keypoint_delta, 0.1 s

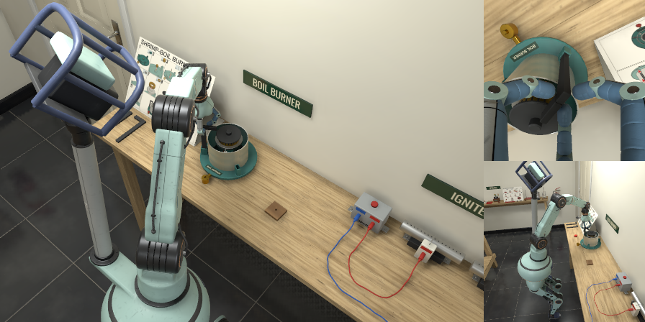R -141 1166 1146, 4 100 2, 10 -2 100, 23, tips 0 -21 133, 16 10 132, -17 10 132. Base. Camera 1330, 0 76 64, 100 0 0

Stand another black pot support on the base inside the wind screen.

R500497500500500496500500504t500497500i504502500m497502500 B500500500
